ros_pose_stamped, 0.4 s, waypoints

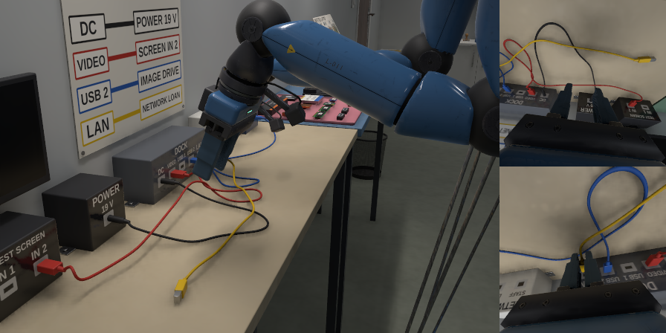R 572 -149 40, 42 1 -91, 0 100 1, 13. L 461 168 133, 39 -2 -92, 7 100 0, 40. Base. Camera 164 863 389, 30 -90 -33, -95 -32 0
right_pose: {position: {x: 0.5719, y: -0.1494, z: 0.0397}, orientation: {x: 0.001, y: 0.977, z: 0.004, w: 0.215}}
right_gripper: {position: 0.0128}
left_pose: {position: {x: 0.4612, y: 0.1677, z: 0.1325}, orientation: {x: 0.033, y: 0.980, z: -0.006, w: 0.197}}
left_gripper: {position: 0.0397}
base: {forward: 0.0000, left: 0.0000, turn_left: 0.000}

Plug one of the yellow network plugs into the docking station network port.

right_pose: {position: {x: 0.5862, y: -0.1498, z: 0.0387}, orientation: {x: 0.001, y: 0.976, z: 0.004, w: 0.216}}
right_gripper: {position: 0.0000}
